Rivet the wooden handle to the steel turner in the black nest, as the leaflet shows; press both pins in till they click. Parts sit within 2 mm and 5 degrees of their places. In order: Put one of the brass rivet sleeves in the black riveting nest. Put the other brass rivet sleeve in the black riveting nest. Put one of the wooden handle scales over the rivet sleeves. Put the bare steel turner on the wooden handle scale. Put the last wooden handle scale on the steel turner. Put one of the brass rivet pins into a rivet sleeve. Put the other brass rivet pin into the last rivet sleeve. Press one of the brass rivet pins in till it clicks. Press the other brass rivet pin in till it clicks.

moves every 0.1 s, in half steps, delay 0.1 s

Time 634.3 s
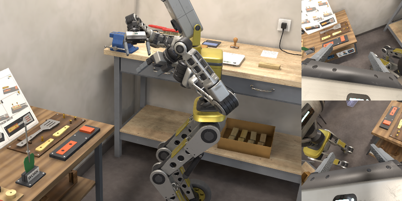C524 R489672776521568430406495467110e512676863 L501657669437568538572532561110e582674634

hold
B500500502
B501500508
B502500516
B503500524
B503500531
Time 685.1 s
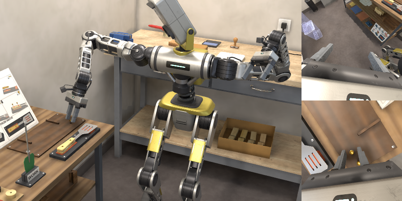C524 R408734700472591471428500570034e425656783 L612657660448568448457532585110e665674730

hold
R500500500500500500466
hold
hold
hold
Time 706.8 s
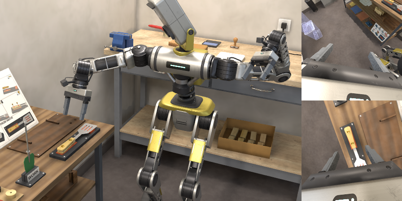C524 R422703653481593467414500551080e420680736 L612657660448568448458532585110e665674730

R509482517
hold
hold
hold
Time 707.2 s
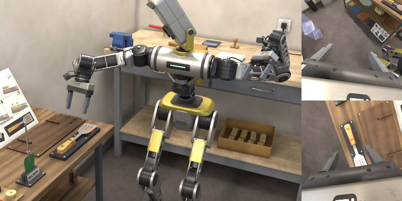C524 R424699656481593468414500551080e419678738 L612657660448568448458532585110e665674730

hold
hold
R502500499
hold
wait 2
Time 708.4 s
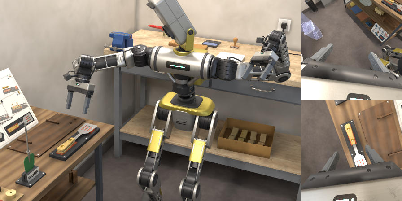C524 R424699656481593468414500551080e419678738 L612657660448568448457532585110e665674730

done
